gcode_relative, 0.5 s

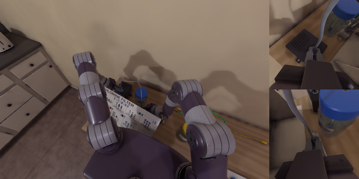R 360 132 62, 13 69 -71, 98 -19 0, 13. L 438 367 88, 34 -61 -72, -87 -49 0, 13. Base. Camera 7 33 830, 53 25 -81, 42 -91 0

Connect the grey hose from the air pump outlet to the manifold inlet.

T1 G91 G1 X0.4 Y0.0 Z2.9 A0.3 B0.2 C0.0 S0.1
T2 G91 G1 X0.4 Y0.3 Z3.5 A-0.5 B-0.1 C0.1 S0.0
